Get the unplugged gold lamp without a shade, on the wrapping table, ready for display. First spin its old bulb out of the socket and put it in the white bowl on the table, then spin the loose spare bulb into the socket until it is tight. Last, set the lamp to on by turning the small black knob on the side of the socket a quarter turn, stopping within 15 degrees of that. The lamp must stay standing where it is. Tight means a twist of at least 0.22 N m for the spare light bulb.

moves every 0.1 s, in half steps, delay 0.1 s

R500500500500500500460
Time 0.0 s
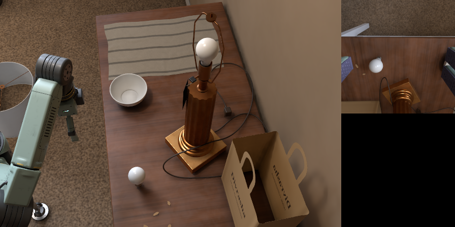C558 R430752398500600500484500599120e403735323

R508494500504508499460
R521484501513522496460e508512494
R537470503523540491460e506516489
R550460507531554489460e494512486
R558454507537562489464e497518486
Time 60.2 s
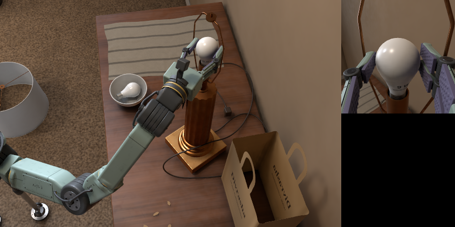C558 R525695418554500584584500446062e439766345

R497500500500556500500
R497500503500562500500e456446459
R497502503500564500500
R497502503500558500495
R499502504500552500500e499462530
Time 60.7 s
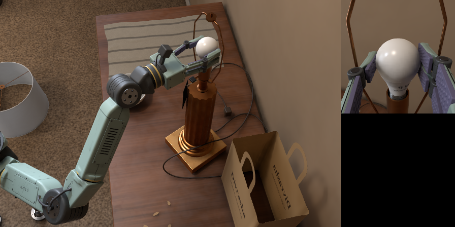C558 R525695418587500549549500413056e430756335

R499500501500536500500e514486537
hold
R500500500499504501500
hold
R499500501
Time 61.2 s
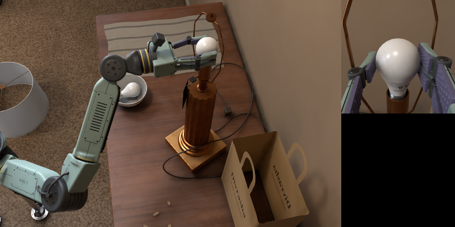C558 R524695418597500525525500403056e431751340

hold
R499500501500500500500
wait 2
R500502500499474501510
R500502500499448501506
R503502494501432501500
R503498494503426500500e530568504
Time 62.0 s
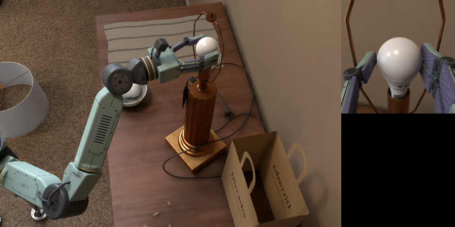C558 R524696419589501546546499411062e431755337

R503496494501426499500
R503498497501432499500
R501500499501452499500
R500500500501478499490
R499498501499510499500
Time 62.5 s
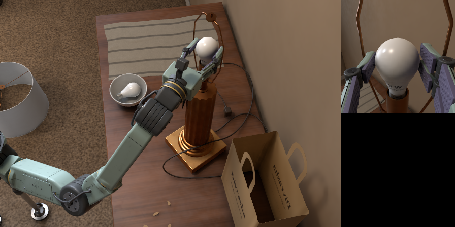C558 R525695418553500585585500447062e439765345

R499500501500532500500
R497500500500550500500
R499500501500558500500e459460451
R497502503500562500500
R499502504500564500496
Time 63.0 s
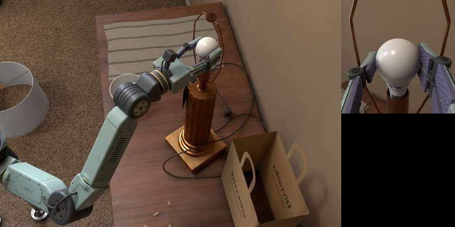C558 R525695418579500561561500421055e433761336

R499502504500556500500
R499502501500548500500e501462533
R499500501499530501500
R499500501499512501510
R500502500499482501507
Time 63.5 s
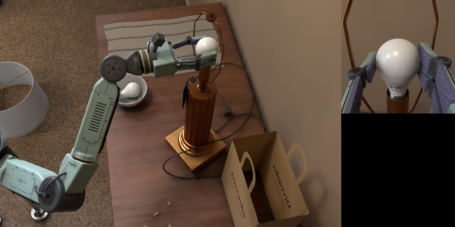C558 R524695419597500525525500403055e429749339

R501502499499454501500
R503502494500436503500e514564475
R503498494501426501500
R501498496501426499500
R503498497501430499500
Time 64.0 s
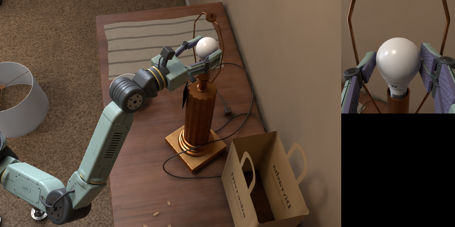C558 R525695418576501565565500424062e432760336

R501500499501446499500
R500500503501472499500
R499500501501500499490
R499498501500524500500
R499500501500544500500e470486451
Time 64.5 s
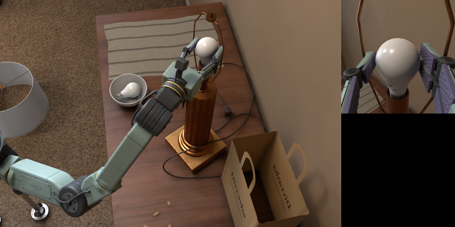C558 R525696418556500583583500444061e438765344

R496498501500556500500
R497500503500562500500e455444460
R497502503500564500500
R499502504500560500494e483444514
R500502503500550500500e506466537
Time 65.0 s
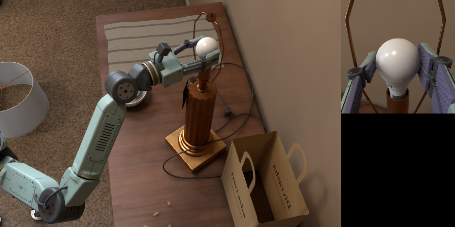C558 R524696418590500544544500410056e429755334

R499500501499536501500
hold
R500500500499492501510
R500502500499462501506
R501502499499440501500e511562472
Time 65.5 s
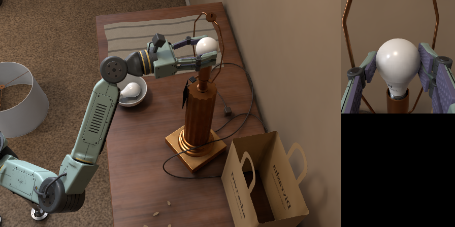C558 R524695419595500531531500405059e429750339

R503500494500430500500
R503498494500426500500
R503496497501428499500
R501500499501438499500
R501502501501462499500
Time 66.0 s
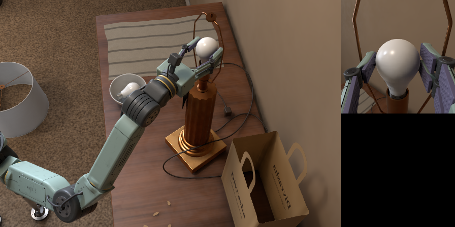C558 R525695418562501579579500438062e435764339

R500500500501490499490
R499498501500518500500
R499500501499538501500e475492458
R499500501500554500500
R499502501500560500500e455448455
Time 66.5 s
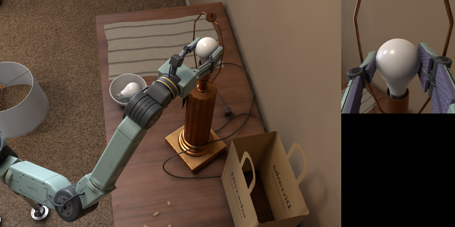C558 R525695418567501574574500433055e436764340

R497502503500564500496
R499502504500560500500e477438506
R499502504500554500500e504464533
R500502503500542500500
R499500501500524500500
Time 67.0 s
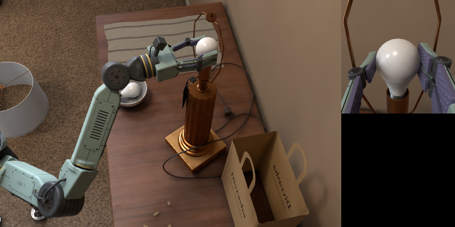C558 R524695418595499531531500405055e429751337

hold
R500500500
hold
hold
R501502501500474503510
R503502500500448503507
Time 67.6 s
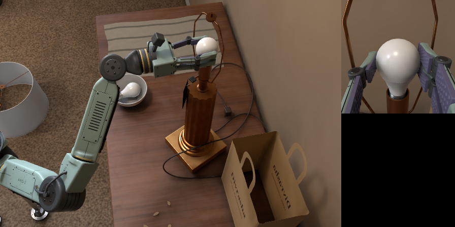C558 R524695419597499526526499403055e430749340

R503502497499432501500e517568477
R501500496500428500500
R501498496501428499500
R503498494501430499500
R501500499501448499500
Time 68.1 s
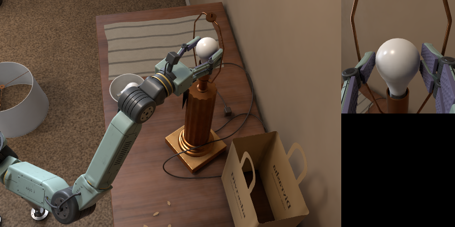C558 R525696418566501575575500434065e435763338

R500500503501476499488
R499498501500508500500
R499498501500530500500
R499500501500548500500e467482448
R499500501500558500500
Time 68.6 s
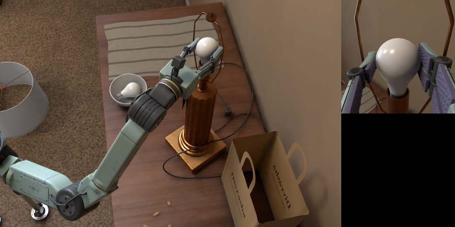C558 R525696418563500577577500437056e437765341

R497500503500564500494e455438466
R499502504499564499500
R500502503500556500500
R500500503500548500500e507464538
R500500503499532501500e518488538
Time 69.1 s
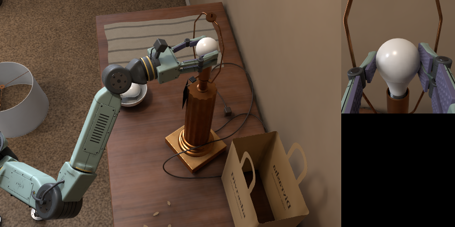C558 R524696418594499534534500406056e428751335

R500500500499512501510
R500500500499484501506
R501502499499458501500
R504504496499438501500
R504500493500428500500e524568493
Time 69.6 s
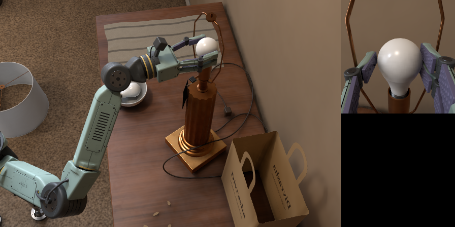C558 R524696419591501542542499409062e430753337

R501496496503426500500e540564525
R503498497503428500500
R503500500501442499500
R500502500501468499500
R497500503500498500490
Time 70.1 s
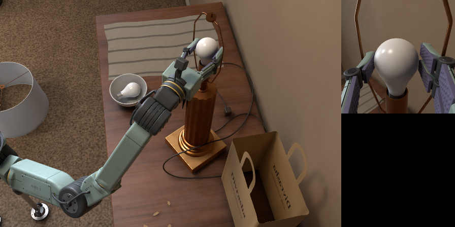C558 R525696418554500584584500446062e438765343

R497498500500522500500
R499498501500542500500
R499500501500556500500e458464446
R497502503500562500500
R499502504500562500500e462432484
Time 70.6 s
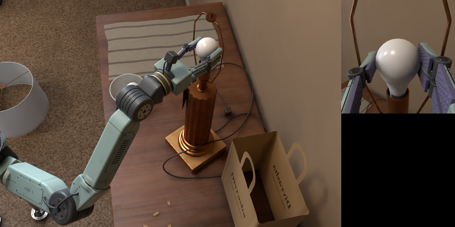C558 R525696418577500564564500423055e434762337

R499502504500560500495
R499502504500552500500e501460533
R500502503500538500500e517486537
R499502501499518501500
R500502500499494501510
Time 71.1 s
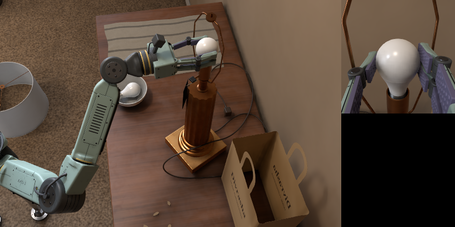C558 R524696418597499525525500403055e430750339

R501502499499464501507
R501504499499440501500
R504502496499428501500e521570487
R503498494500424500500
R503496497503426500500
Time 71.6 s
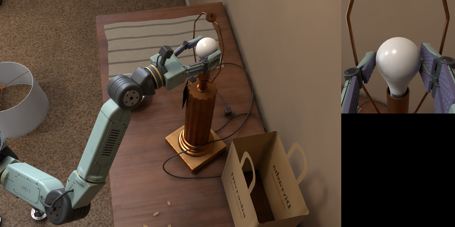C558 R525696418579501561561499421062e432759335

R501498499503436500500
R499500501501462499500
R499500501501492499489
R500498500500520500500
R500500500500538500500
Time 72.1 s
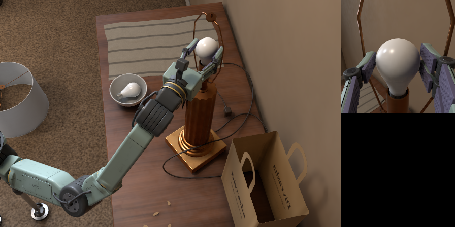C558 R525696418555500584584500445061e439766344

R496500501500552500500e462472448
R499500501500560500500
R497502503500566500500e459430479
R497502503500562500495
R499502501500554500500e496454527
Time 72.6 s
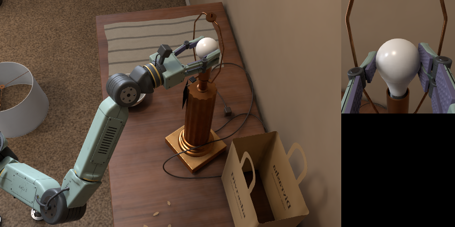C558 R525696418588500547547500412056e430756334

R499500501500542500500e514482537
hold
R499500501499508501500
R499500499
hold
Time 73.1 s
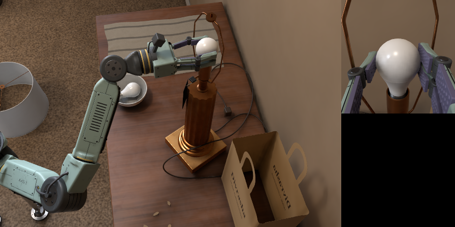C558 R524696419597500525525500403056e430750340

R497500500500500500500
hold
hold
R499500501500500500510
R499500501500500500507
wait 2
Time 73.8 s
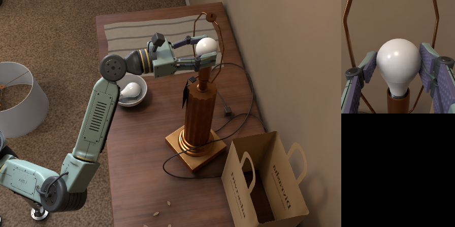C558 R524696419597500525525500403063e430750340

R501500499499492501500
R501502499499470501500
R503502497500446500500
R503502494501430501500e517566480
R501498493501424501500
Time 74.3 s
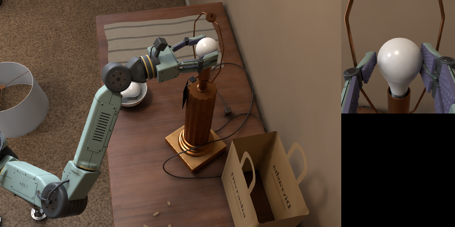C558 R524696419590501543543499410063e431755336

R501496496501426499500
R503498497503434497487
R500500500501458499500
R499500501501482499500
hold
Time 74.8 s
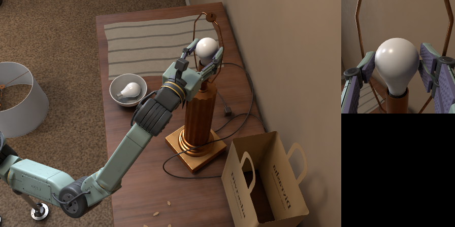C558 R525696418553500584584500447060e439766344

hold
hold
R500498500500500500491
hold
R500498500500504500500
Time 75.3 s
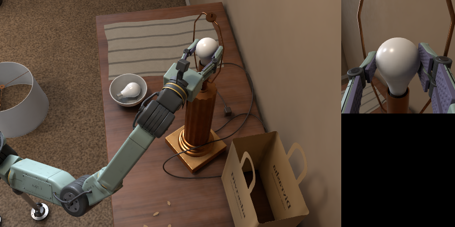C558 R525696418552500585585500448056e439766345

R500500500500516500500
R500500500500528500500
R499502501500534500500e477492463
R499502501500536500500
R499502501500536500500
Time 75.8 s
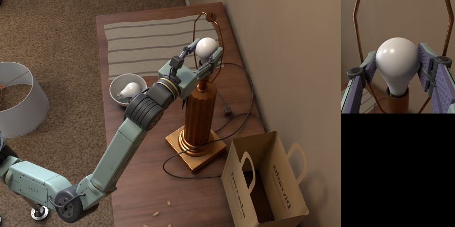C558 R525696418566500576576500434056e436765339

R499502501499536501500
R499502501499534501500
R499502501499534501500
R500502503499536501500
R500502503499534501500
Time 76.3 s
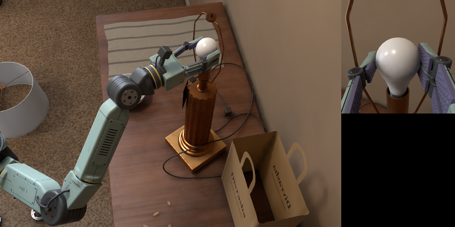C558 R524696418586500551551500414056e429756334

R499502501499522501500
hold
hold
R500502500500502500510
R500502500500502500507
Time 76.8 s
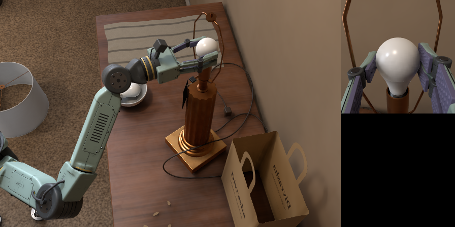C558 R524696418593500538538500407056e428751335

hold
hold
R500500500499498501500
R501498501499480501500
R501498499499458501500
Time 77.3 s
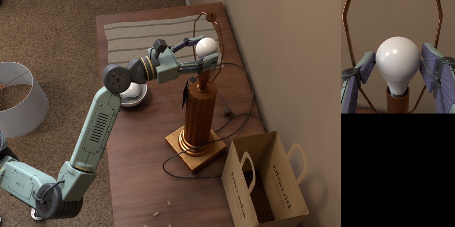C558 R524697418593500537537500407066e428751335

R504498493500440500500
R503496494501432499500e542566523
R503496497501434499500
R501500499501442499487
R500500500501464499500
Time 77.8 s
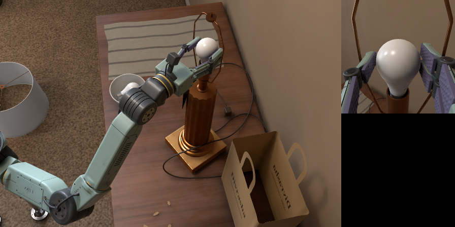C558 R525696418565501576576500435063e435763338

hold
R500502500500498500500
hold
R500502500500500500492
R500502500500502500500
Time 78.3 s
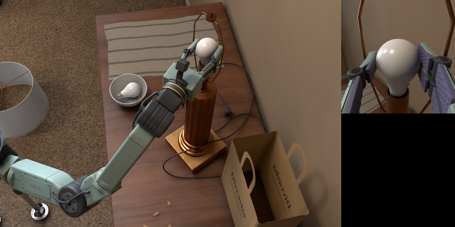C558 R525696418552500585585500448055e438765344

R500502500499516501500
R500504500499528501500
R499504501500524500500
hold
hold
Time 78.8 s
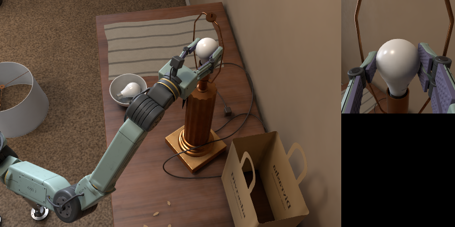C558 R525696418563500578578500437055e436764339

hold
R500504500499518501500
R499504501499532501500
R499504501499526501500
hold
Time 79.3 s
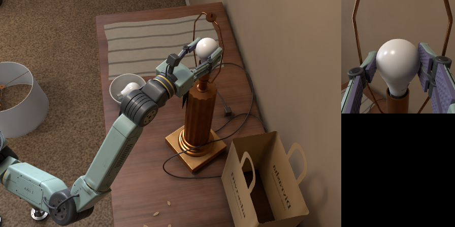C558 R524696418570500571571500430055e433762335

hold
hold
R504504499500506500510
hold
R504504499
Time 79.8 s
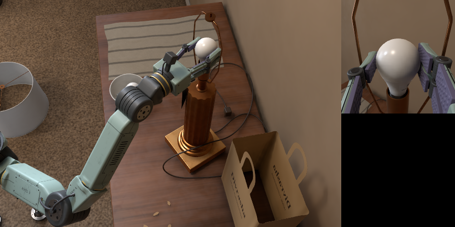C558 R524696418573500569569500427058e432761334

hold
R493498496500504500500
R480498489500506500500
R467496479500510500500
R456496470500512500500
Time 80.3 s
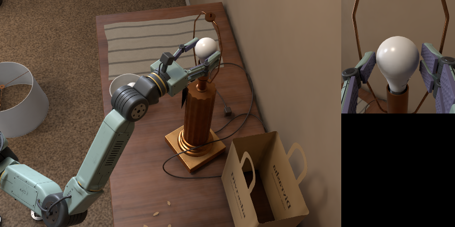C558 R522696417576500565565500424065e430760332

R448502465494514497500
R441508460486514492500
R446518466472512480460
R465530479455506469460
R484540490443502460460
